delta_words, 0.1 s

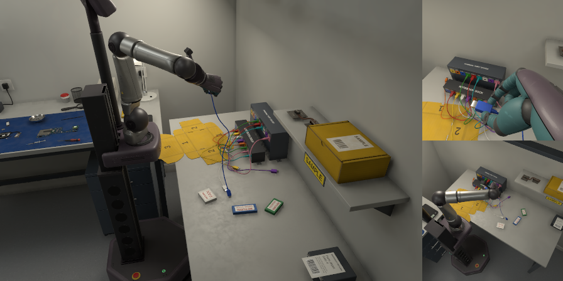R -21 524 1240, -11 81 58, 98 0 20, 4, tips 17 33 124, 16 60 125, 7 45 63, -10 43 56, -22 42 51. Base. Camera 1819, -2 53 85, 100 4 0

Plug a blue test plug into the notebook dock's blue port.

R left 12 down 53 away 50 cw 1 close 4t501511497i502489497m500500501r500500500l501500501
